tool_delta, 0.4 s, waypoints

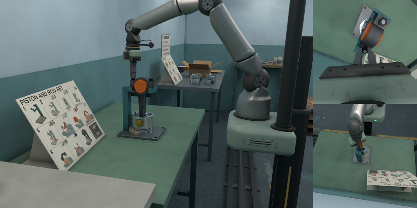R -109 201 1381, -1 100 0, 31 0 -95, 16. Camera 1269, 0 24 97, 100 -1 0

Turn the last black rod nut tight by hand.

R499501499500500511510
